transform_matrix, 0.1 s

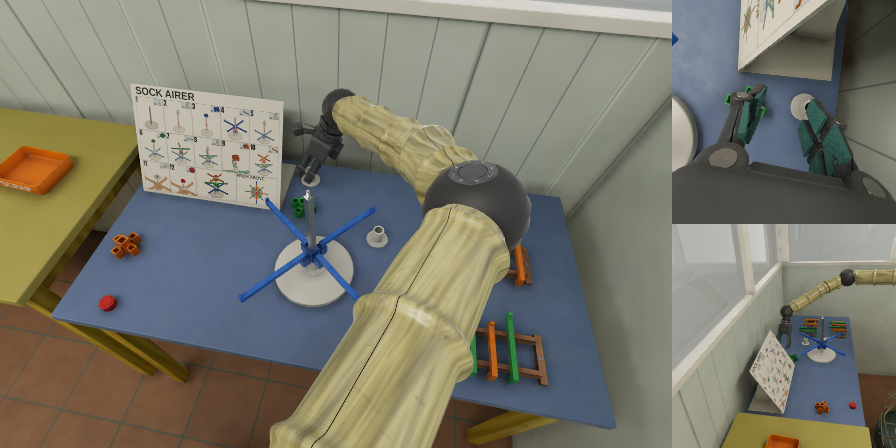R 944 -57 849, 3 39 -92, 99 -12 -1, 54. Camera 273 -302 1552, 58 14 -80, 25 -97 1
matrix: 0.113 0.993 0.034 0.944 0.913 -0.118 0.390 -0.057 0.391 -0.013 -0.920 0.849; gripper: 0.054

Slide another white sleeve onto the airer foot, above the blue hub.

matrix: 0.202 0.973 0.107 0.979 0.859 -0.229 0.458 -0.056 0.471 0.000 -0.882 0.832
